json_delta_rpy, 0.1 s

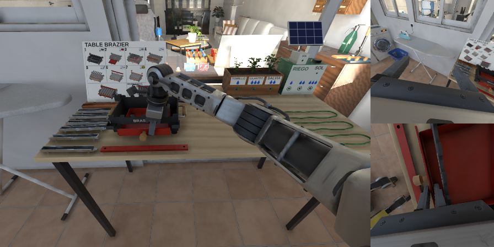R 581 -93 49, 9 22 -97, 94 -35 1, 13. L 332 432 467, 94 19 -29, 14 -97 -18, 110. Base. Head -22 37. Camera 120 -33 419, 74 -30 -61, -38 -92 0

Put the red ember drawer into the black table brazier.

{"right": {"position": {"x": -0.1, "y": -0.5, "z": 4.2}, "grip": 0.20}}
